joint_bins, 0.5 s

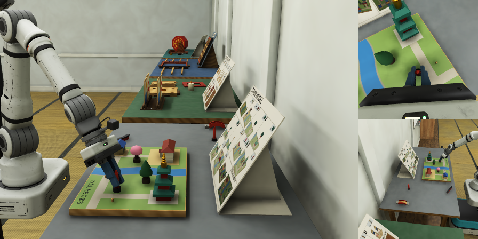R joints 38 8 124 23 20 -34, 471 -285 54, 47 -20 -86, -40 -92 0, 12. Torso joints 285. Base. Camera 673 -1194 495, -3 96 -28, 100 3 0

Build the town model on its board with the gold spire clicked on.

128 128 128 129 127 127 58 128 128 128 128
